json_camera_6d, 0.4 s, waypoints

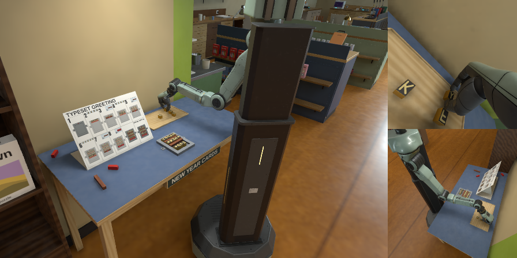R -206 -155 1802, 7 75 66, -74 -40 53, 16, tips 19 32 149, 20 81 150, 8 53 89, -14 49 80. Base. Camera 835, 4 -86 -51
{"arm": {"position": [-0.206, -0.155, 1.802], "rotation": [-0.664, 0.530, -0.528, -0.745, -0.402, 0.533], "gripper": 0.016, "thumb": [0.019, 0.032, 0.149], "index": [0.020, 0.081, 0.150], "middle": [0.008, 0.053, 0.089], "ring": [-0.014, 0.049, 0.080]}, "base": [0.000, 0.000, 0.000]}

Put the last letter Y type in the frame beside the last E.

{"arm": {"position": [-0.206, -0.153, 1.803], "rotation": [-0.664, 0.530, -0.528, -0.744, -0.404, 0.531], "gripper": 0.012, "thumb": [0.019, 0.036, 0.149], "index": [0.020, 0.079, 0.150], "middle": [0.008, 0.052, 0.090], "ring": [-0.014, 0.049, 0.080]}, "base": [0.000, 0.000, 0.000]}
